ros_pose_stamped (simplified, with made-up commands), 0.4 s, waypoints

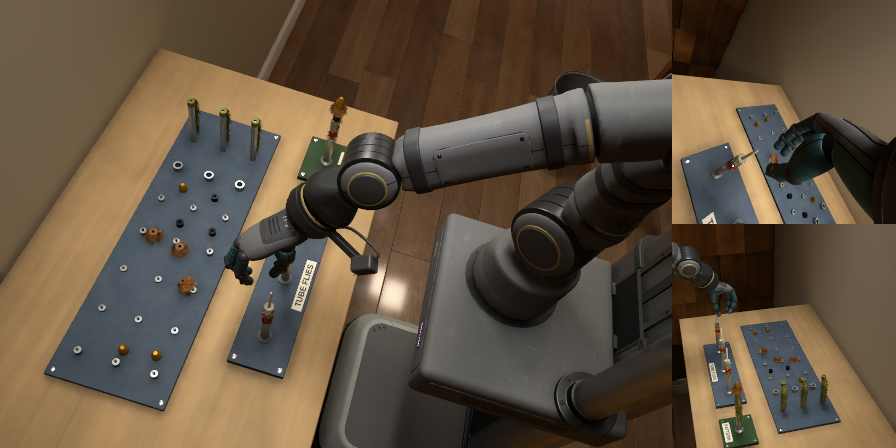R 419 162 160, 0 0 -100, 90 43 0, 20, tips 12 23 105, 20 56 106, 6 56 105. Base. Camera 345 479 802, 0 -55 -84, -95 -25 16
pose: {position: {x: 0.4188, y: 0.1620, z: 0.1601}, orientation: {x: 0.535, y: 0.845, z: -0.002, w: 0.002}}
gripper: {position: 0.0200}
thumb: {thumb_x: 0.0123, thumb_y: 0.0231, thumb_z: 0.1050}
index: {index_x: 0.0197, index_y: 0.0557, index_z: 0.1060}
middle: {middle_x: 0.0058, middle_y: 0.0557, middle_z: 0.1055}
base: {forward: 0.0000, left: 0.0000, turn_left: 0.000}

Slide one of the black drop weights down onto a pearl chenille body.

pose: {position: {x: 0.5264, y: 0.0498, z: 0.0699}, orientation: {x: 0.539, y: 0.843, z: 0.000, w: -0.002}}
gripper: {position: 0.0205}
thumb: {thumb_x: 0.0124, thumb_y: 0.0224, thumb_z: 0.1050}
index: {index_x: 0.0196, index_y: 0.0556, index_z: 0.1060}
middle: {middle_x: 0.0057, middle_y: 0.0562, middle_z: 0.1054}
base: {forward: 0.0001, left: -0.0001, turn_left: -0.001}
